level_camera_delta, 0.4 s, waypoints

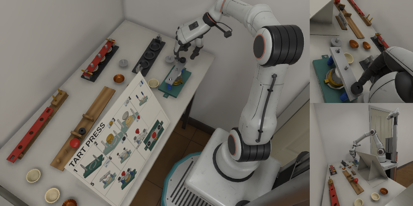R 163 858 804, -1 100 -1, -99 -1 -15, 27, tips 22 35 177, 23 104 179, 9 62 105, -14 57 94, -30 55 84. Base. Camera 973, 2 84 54, 100 -2 0

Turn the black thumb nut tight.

R465501494501502499497t500500500i498494499m500500500r500500500l501500500 B500499499
